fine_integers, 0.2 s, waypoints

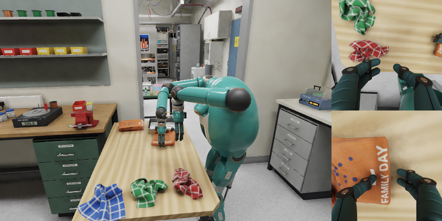R 416 -6 28, -3 -15 -99, 20 97 -15, 45, tips 0 -32 146, 12 30 147, -12 30 147. L 355 289 220, 0 0 -100, -1 -100 0, 28, tips 0 23 146, 12 -22 147, -12 -22 147. Base. Camera 501 1178 668, -9 -94 -32, -99 10 -2
41587,-629,2838,-3144,-31029,2340,4486,0,-3166,14555,1152,3038,14668,-1151,3022,14658,35457,28864,22026,31370,-79,8,2787,0,2295,14572,1152,-2196,14652,-1151,-2208,14686,0,0,0

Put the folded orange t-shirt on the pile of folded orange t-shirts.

41587,-627,2038,-3150,-31030,2327,4516,0,-3208,14555,1152,3085,14667,-1152,3091,14657,35476,28859,21996,31369,-78,5,2816,0,2304,14569,1152,-2232,14650,-1151,-2234,14684,-1,-3,0
